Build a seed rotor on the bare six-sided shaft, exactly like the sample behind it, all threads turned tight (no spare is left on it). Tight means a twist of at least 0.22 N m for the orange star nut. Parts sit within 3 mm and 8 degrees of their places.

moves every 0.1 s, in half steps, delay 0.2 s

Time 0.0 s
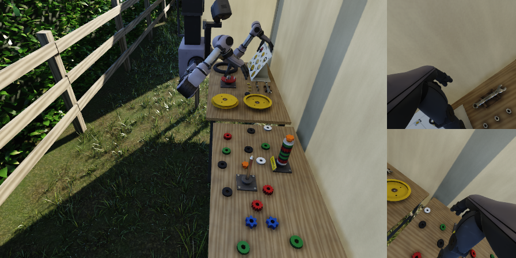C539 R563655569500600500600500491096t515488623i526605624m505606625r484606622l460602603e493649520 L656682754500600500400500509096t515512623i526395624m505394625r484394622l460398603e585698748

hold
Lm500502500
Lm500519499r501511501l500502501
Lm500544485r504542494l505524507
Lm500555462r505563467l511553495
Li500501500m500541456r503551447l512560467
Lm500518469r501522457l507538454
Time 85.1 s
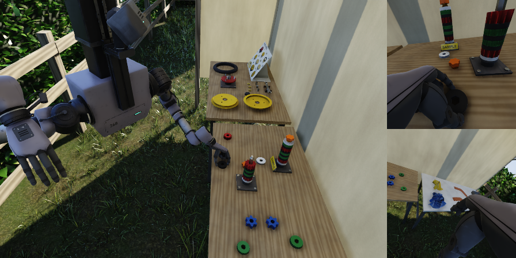C539 R402624361500600500571500429096t515488623i526605624m505606625r484606622l460602603e316619369 L545764494507589455403496476034t515488624i523423626m505456573r489460565l473462559e460696564

L500474498m500500497r500500497l500500498
L506446488500498500500m500500497l500500498
L511424476m500500497r500500497l500500498
L517408466500498500500
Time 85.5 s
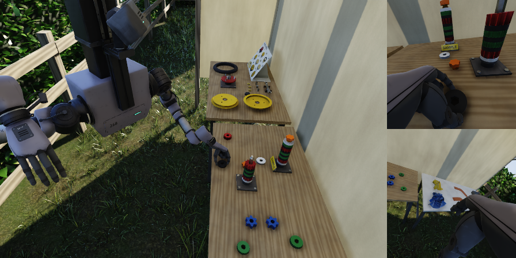C539 R401624361500600500571500429096t515488623i526605624m505606625r484606622l460602603e316619369 L545761494507589455403496476032t514487624i523423626m505456569r489460561l473462556e462693566

L521402461m500500497r500499497l500499498
L523400457500498500500
L525402459t504481497m500500497l500499498
L529406457500498500500m500499498r500499499l500499498
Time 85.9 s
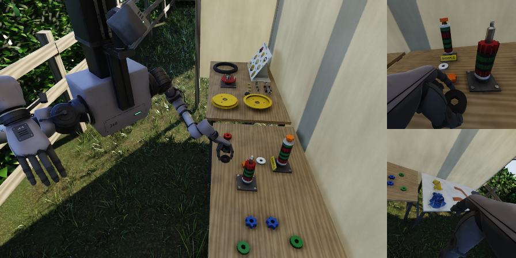C539 R401624361500600500571500429096t515488623i526605624m505606625r484606622l460602603e316619369 L548741487508589455403496474032t513487624i523423626m505456565r488459558l473462554e475688569

L535406455
L541410451500498500500
L549416451r500499499l500499499
L560428446500498500500
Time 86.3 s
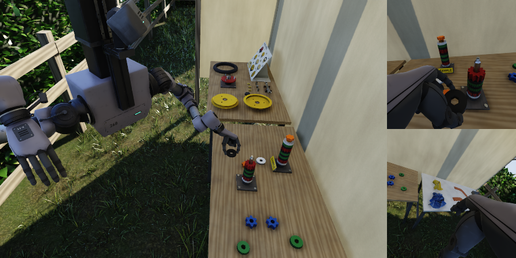C539 R401624361500600500571500429096t515488623i526605624m505606625r484606622l460602603e316619369 L555721478508589455404496473033t514487624i523423626m505455563r488458557l472461552e491685565

L568442442
L568468444
L561494456
L541512473
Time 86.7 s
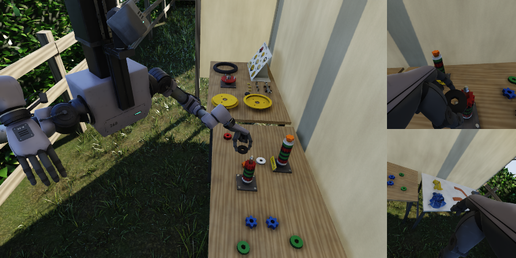C539 R401624361500600500571500429096t515488623i526605624m505606625r484606622l460602603e316618369 L568707466509589455404495472033t514487624i523423626m505455563r488457556l472460551e499700540

L520518487
hold
hold
L500500500
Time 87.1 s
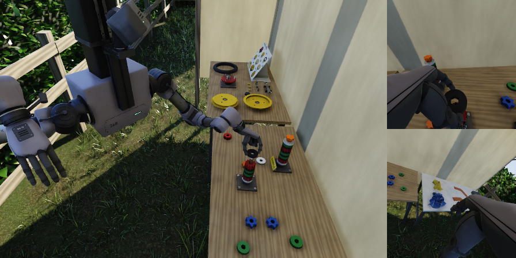C539 R401624361500600500571500429096t515488623i526605624m505606625r484606622l460602603e316618369 L575709461509589455404495472033t514487624i523423626m505455563r488457556l472460551e499704531

hold
L500502500500498500500
L500508498
L500516496500498500500
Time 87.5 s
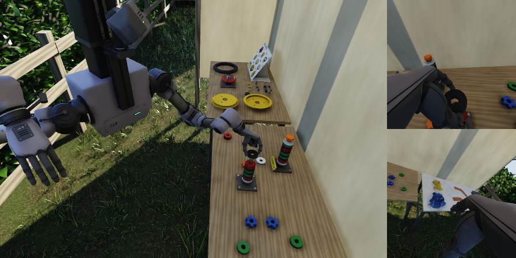C539 R401624361500600500571500429096t515488623i526605624m505606625r484606622l460602603e316619369 L575709461509589455404496472033t514487624i523423626m505455563r488457556l472460551e498704530

L500520498500498500500
L500524500
L500526500
L500528500
